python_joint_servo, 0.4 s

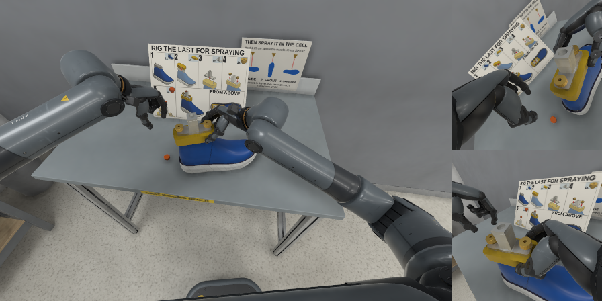R joints 28 39 -39 119 41 -54 70, 552 23 166, -9 70 -71, 99 12 0, 52, tips 17 14 124, 27 81 125, 6 82 125, -15 75 121. L joints 41 67 -37 120 62 -67 30, 582 180 202, 0 0 -100, -89 45 0, 24, tips 17 -19 123, 26 -74 125, 6 -44 75, -13 -40 66. Torso joints 725. Base. Head -4 51. Camera 126 -5 594, 63 -5 -78, -7 -100 0
right.servo_j([0.489, 0.676, -0.682, 2.081, 0.718, -0.938, 1.223])
right.gripper.move(0.052)
right.move_thumb(0.017, 0.014, 0.124)
right.move_index(0.027, 0.081, 0.125)
right.move_middle(0.006, 0.082, 0.125)
right.move_ring(-0.015, 0.075, 0.121)
left.servo_j([0.717, 1.178, -0.646, 2.097, 1.090, -1.167, 0.519])
left.gripper.move(0.024)
left.move_thumb(0.017, -0.019, 0.123)
left.move_index(0.026, -0.074, 0.125)
left.move_middle(0.006, -0.044, 0.075)
left.move_ring(-0.013, -0.040, 0.066)
torso.move(0.725)
base.move(0.000, 0.000, 0.000)
head.move(-0.071, 0.891)

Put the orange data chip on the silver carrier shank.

right.servo_j([0.490, 0.676, -0.682, 2.080, 0.721, -0.939, 1.222])
right.gripper.move(0.037)
right.move_thumb(0.022, 0.054, 0.112)
right.move_index(0.025, 0.057, 0.119)
right.move_middle(0.006, 0.068, 0.121)
right.move_ring(-0.015, 0.076, 0.121)
left.servo_j([0.610, 1.126, -0.757, 1.979, 0.994, -0.961, 0.387])
left.move_middle(0.006, -0.044, 0.074)
head.move(-0.069, 0.890)
